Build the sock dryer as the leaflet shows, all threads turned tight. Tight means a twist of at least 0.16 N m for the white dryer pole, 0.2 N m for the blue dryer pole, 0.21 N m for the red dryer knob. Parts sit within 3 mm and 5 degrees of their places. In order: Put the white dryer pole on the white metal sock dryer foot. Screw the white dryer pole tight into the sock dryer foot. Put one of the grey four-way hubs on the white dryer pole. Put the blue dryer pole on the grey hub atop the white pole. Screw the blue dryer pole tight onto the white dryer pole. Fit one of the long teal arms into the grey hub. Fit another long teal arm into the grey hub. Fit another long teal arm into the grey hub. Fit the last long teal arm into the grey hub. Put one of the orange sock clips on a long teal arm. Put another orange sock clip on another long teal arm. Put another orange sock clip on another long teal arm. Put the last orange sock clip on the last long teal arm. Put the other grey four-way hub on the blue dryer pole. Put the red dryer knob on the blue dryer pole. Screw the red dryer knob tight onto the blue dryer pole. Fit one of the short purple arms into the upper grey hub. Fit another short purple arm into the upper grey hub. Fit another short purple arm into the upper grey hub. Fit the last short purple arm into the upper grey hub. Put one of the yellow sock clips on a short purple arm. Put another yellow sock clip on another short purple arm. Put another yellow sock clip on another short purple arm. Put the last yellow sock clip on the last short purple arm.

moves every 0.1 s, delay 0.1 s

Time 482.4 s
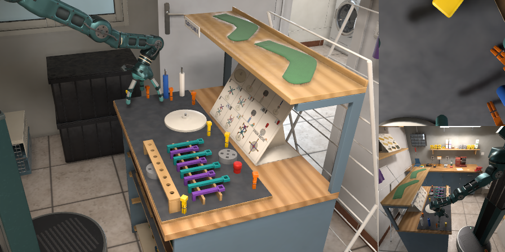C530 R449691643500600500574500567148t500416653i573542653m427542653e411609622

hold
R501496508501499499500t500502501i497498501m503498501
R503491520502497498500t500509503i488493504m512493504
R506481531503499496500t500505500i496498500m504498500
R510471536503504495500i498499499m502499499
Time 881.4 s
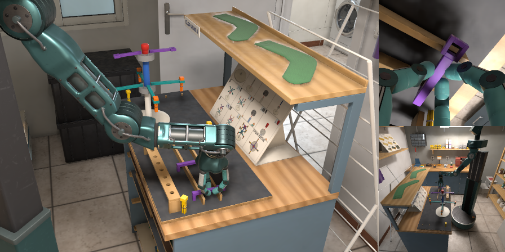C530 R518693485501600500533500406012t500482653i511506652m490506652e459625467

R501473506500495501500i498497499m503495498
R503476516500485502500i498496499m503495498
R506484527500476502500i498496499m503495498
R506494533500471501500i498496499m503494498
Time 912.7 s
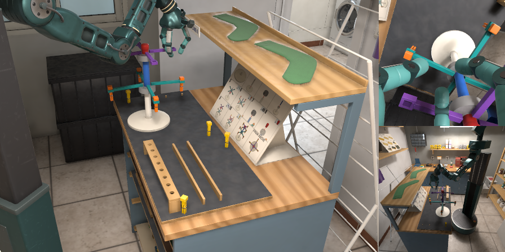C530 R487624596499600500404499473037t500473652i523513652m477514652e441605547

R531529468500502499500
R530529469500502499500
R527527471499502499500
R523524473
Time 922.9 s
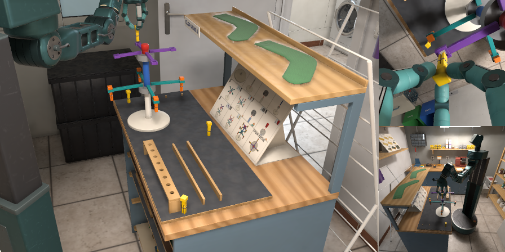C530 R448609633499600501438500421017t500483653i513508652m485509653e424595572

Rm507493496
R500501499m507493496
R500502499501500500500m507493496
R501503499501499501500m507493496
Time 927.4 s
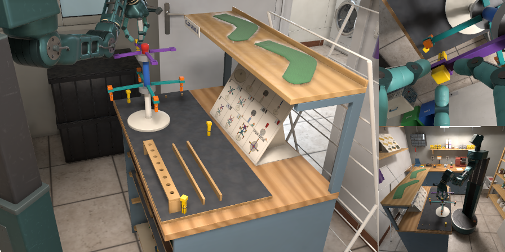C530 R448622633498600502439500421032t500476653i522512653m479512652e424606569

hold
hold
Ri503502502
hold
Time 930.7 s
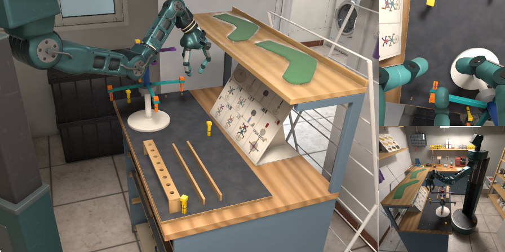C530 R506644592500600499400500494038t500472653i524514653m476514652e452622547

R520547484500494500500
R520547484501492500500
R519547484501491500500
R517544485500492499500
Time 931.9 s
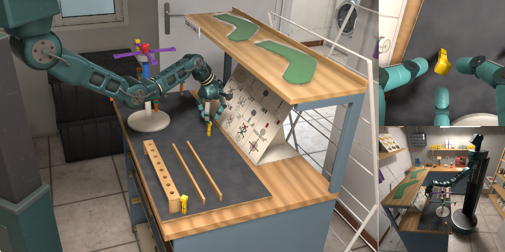C530 R521683580500600500404500473039t500472653i524514653m476514652e453635533

R499505500500498500500t500504499i495497499m504498499
R499510499500497500500t500502500i498499500m502499500
R499511499500498500500
R500509500500499500500
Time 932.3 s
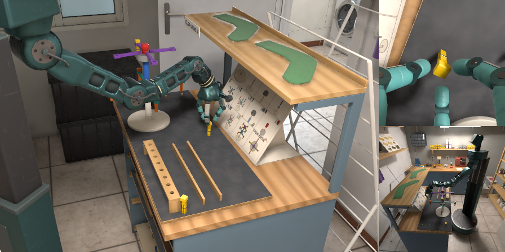C530 R520686580500600500404500471033t500475653i521512652m478512652e453636532

R500507500
R500504500
hold
hold
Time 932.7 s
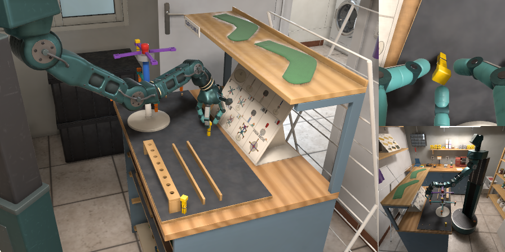C530 R520688580500600500405500470033t500475653i521512653m478513652e453636532

Rt500504500i497498500m502499500
Rt500506500i495497500m504498500
Rt500506500m504498500
Rt500506500i495497500m504498500
Rt500506500i495497500m504497500
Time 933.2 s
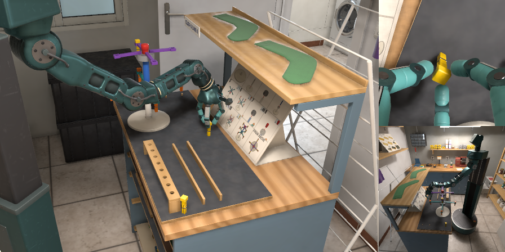C530 R520688580500600500405500470023t500481653i517510653m482511652e453636532

Rt500506500i495497500m504497500
Rt500502499i498499499m502499499
Rt500504497i494497496m506497496
Rt500506496i490495494m509495495
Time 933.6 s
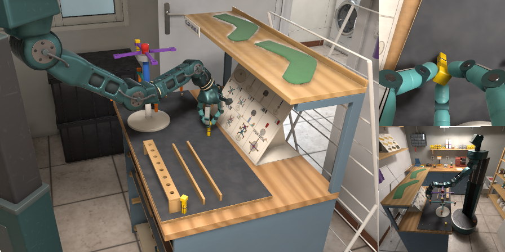C530 R520688580500600500405500470018t500485653i515509654m483510653e453636532

Ri491495495
hold
hold
R500487499
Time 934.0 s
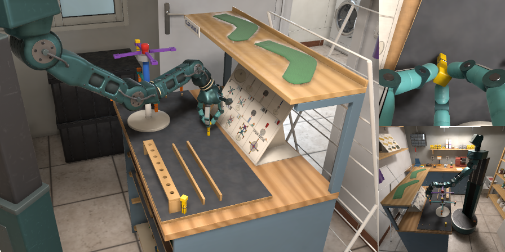C530 R520688580500600500405500470016t500486652i514508652m484509652e453636532

R501474495500501500500
R504467484500505500500
R506467472500509500500
R507467464500511501500
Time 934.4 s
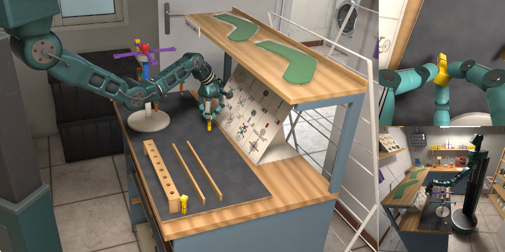C530 R521677575500600500403501475016t500486652i514508652m484509652e454636530

R507469460500512501500
R507470459499512500500
R506471458499512500500
R506471458499512501500
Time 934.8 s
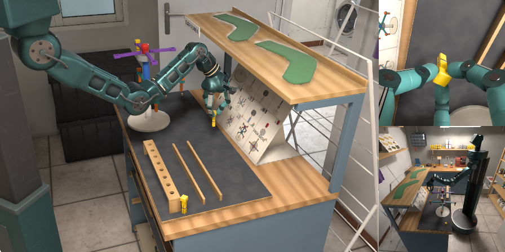C530 R524664559500600500400501492016t500486652i514508652m484509652e458637525

R505472458500512501500
R506472458500512500500i491496496m509496496
R506471458499511500500i491496496m509496496
R507470459499511500500t500504498i491496496m509496496
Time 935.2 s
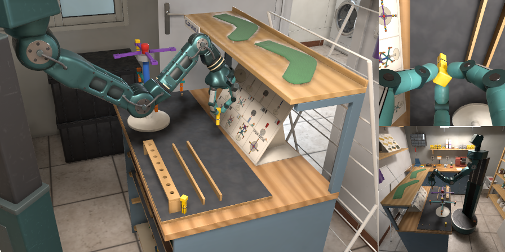C530 R527652541500600501400500510016t500486652i514508652m484509652e463635518

R507470460500510500500i491496496m509496496
R508470460500509501500i491497496m509496496
R510469461499508501500i491497496m509496496
R511469462499508500500i491497496m509496496
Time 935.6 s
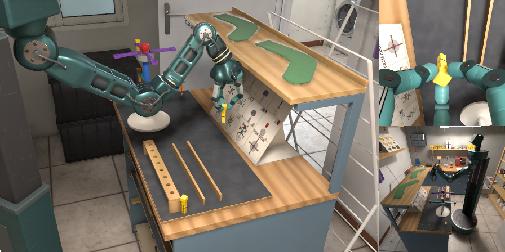C530 R530639524500600501403500524016t500486652i514508652m484509652e471628512

R510470463499508500500i491497496m509496496
R509471465499507499500i491497496m509496496
R507474469500506499500i491497496m509496496
R505478475500505498500i490497496m509496496
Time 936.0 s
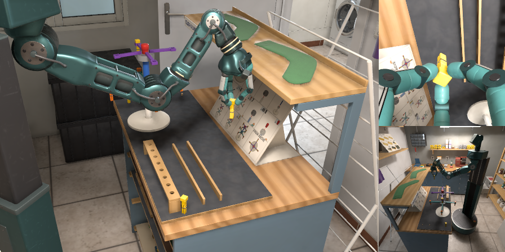C530 R535627508501600500406501534016t500486652i514508652m484509652e477619505

R504483481500504498500i490497496m509496496
R502490489i490497496m509496496
Ri490497496m509496496
Ri490497496m509496496
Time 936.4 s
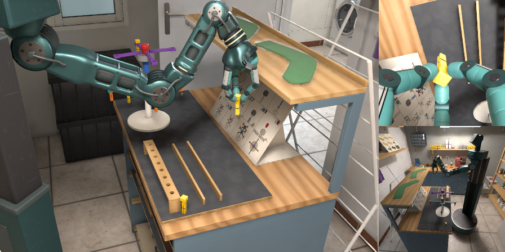C530 R536621501503600500408502538016t500486652i514508652m484509652e479617502

Ri490497496m509496496
Ri490497496m510496496
Ri490497496m510496496
R500498500i490497495m510496496
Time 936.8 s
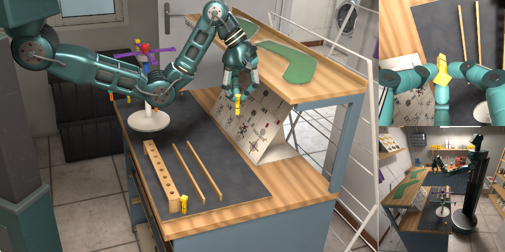C530 R536621501503600500408503538016t500486652i514508652m484509652e479617502

R500493500i490497495m510497496e500493500
R500485500i490497495m510497496e500485500
R500478500t500504499i490497496m509497496e501478500
R500473500i490497496m509497496e502474501
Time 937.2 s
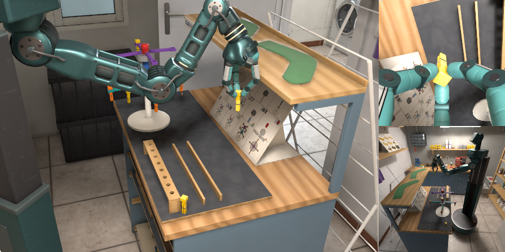C530 R536615501503600500408503538016t500486652i514508652m484509652e480611502

R500473500i490497496m510497496e502475501
R499479500i490497495m510496495e500479500
R499481500i490497495m510497495e499480500
R500479500i490497495m510497496e500478500
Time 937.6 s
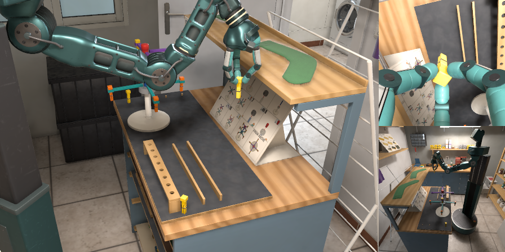C530 R536606501503600500408502538016t500486652i514508652m484509652e480603502

R500478500i490497495m509497496e500478500
R500479500i490497496m509497496e500479500
R500480500i490497496m509497496e500479500
R500483501i490497496m510497496e499482500
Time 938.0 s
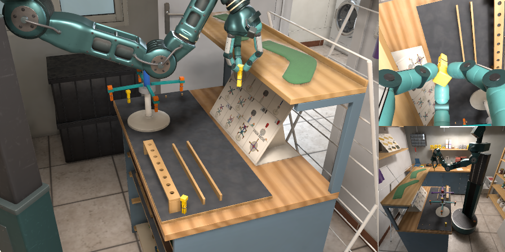C530 R536596501503600500408503538016t500486652i514508652m484509652e480592502

R500489501i490497495m510497496e498488500
Ri490497495m510497496
Ri490497495m510497496
R500500500i490498496m510497496
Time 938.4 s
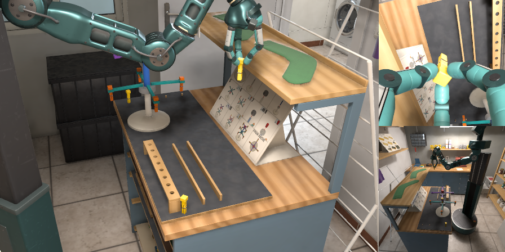C530 R536593502503600500408502538016t500486652i514508652m484509652e479589502

Ri490498496m510497496
Ri490498496m510497496
Ri490497495m510497496 B500500502
Ri490497495m510497496 B500500510
Ri490497495m510497496 B500500521
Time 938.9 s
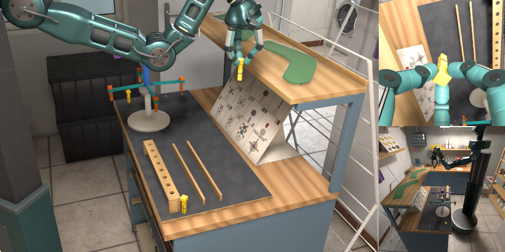C530 R536593502503600500408503538016t500486652i514508652m484509652e479589502

Ri490498496m510497496 B500500534
R499499502i490498496m510497496 B500500545
Ri490498496m510497496 B500500555
Ri490497495m510497495 B500500563
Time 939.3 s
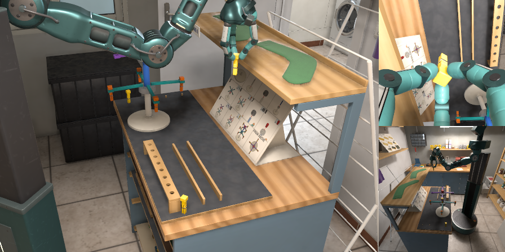C530 R533593514503600500405502530016t500486652i514508652m484509652e476589510

R499500501i489497495m510497495 B500500570
Ri489498496m510497496 B500500575
Ri490498496m509497496 B500500578
Ri490498496m509497496 B500500580
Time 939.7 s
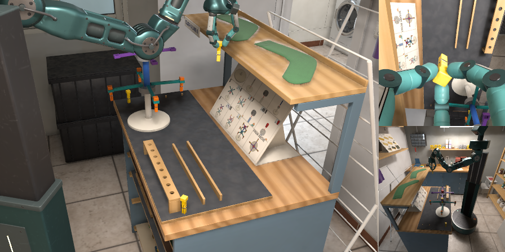C530 R522593542503600501401502510016t500486652i514508652m484509652e467589526

Ri489498495m510497496 B500500580
R499499500i489498495m510497496 B500500578
Ri489498495m510497496 B500500574
Ri490498496m510497496 B500500568
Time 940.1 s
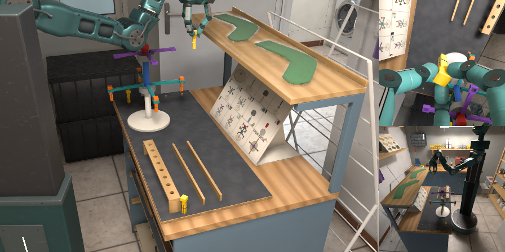C530 R502593570502600501401502487016t500486652i514508652m484509652e452589542

Ri490498496m510497496 B500500561
Ri490498496m510497496 B500500552
R501500499i489498495m510497496 B500500542
Ri489498495m510497496 B500500530
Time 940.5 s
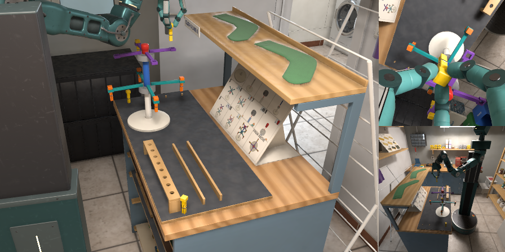C530 R482593588502600502405503469016t500486652i514508652m484509652e439589552

Rt500503498i489498495m510497496 B500500518
R501500499i490498496m510497496 B499500507
R502500499i490498496m510497496 B490500501
Ri490498496m510497496 B476500499
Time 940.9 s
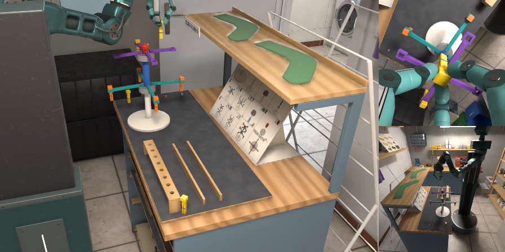C530 R474593593502600502407503463016t500485652i514508652m484509652e434589554

Ri490498496m510497496 B460500500
Ri490498496m510497496 B449500501
Ri490498496m510497496 B444500501
Ri489498496m510497496 B444500501
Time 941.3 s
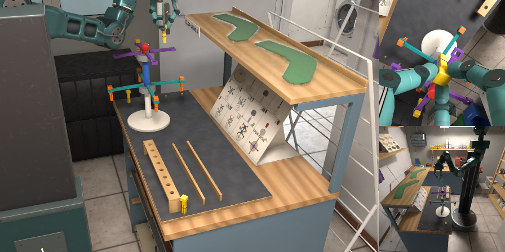C530 R479594581502600501407502463016t500485652i514508652m484509652e438589540

Ri489498496m510497496 B450500501
Ri489498495m510497496 B461500501
Ri490498495m510497496 B476500501
Ri490498495m510497496 B491500501
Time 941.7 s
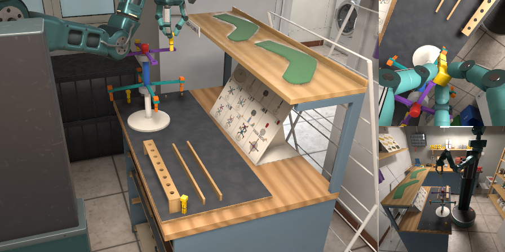C530 R486593557502600502407503463016t500485652i514508652m484509652e445589518

Ri490498496m510498496
Ri490498496m510497496
Ri490498496m510497496
Rt500503499i489498496m510497496
